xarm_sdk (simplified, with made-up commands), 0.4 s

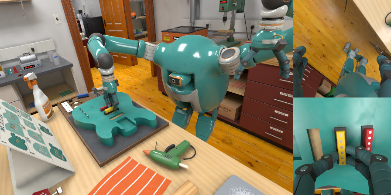R 483 -196 948, 2 -5 -100, -25 -97 5, 9, tips 0 -13 145, 12 13 147, -12 13 146. L 287 380 1134, 0 1 -100, 50 -87 0, 126, tips 0 75 145, 12 -74 147, -12 -74 147. Base. Camera 959 438 1397, -67 -57 -48, -60 79 -11
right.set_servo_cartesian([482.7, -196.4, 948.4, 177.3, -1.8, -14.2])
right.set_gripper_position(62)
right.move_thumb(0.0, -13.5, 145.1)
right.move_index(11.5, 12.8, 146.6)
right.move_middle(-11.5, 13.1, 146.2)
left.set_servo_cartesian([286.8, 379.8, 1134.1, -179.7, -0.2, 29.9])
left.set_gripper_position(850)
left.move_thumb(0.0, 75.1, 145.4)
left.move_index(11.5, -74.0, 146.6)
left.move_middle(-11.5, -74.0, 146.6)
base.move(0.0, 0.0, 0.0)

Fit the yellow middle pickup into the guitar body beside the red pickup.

right.set_servo_cartesian([482.7, -196.3, 941.3, 177.3, -1.8, -14.3])
right.set_gripper_position(0)
right.move_thumb(0.0, -3.9, 141.1)
right.move_index(11.5, 4.5, 143.7)
right.move_middle(-11.5, 6.3, 143.7)
left.set_servo_cartesian([286.8, 379.7, 1134.1, -179.7, -0.2, 29.9])
base.move(-0.1, 0.0, 0.0)
